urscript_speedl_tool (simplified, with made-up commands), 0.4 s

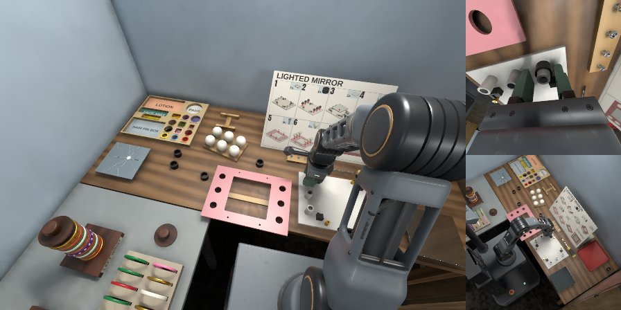R 272 634 388, -1 100 0, 28 0 96, 39. Base. Head 11 52. Camera 1463, 0 79 61, 100 0 0

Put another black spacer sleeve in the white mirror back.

speedl(in_tool([0.135, 0.029, -0.096, 0.01, 0.00, 0.00]), a=5)
rq_move(138)
set_base([0.000, 0.000, 0.000])
set_head([0.00, 0.00])
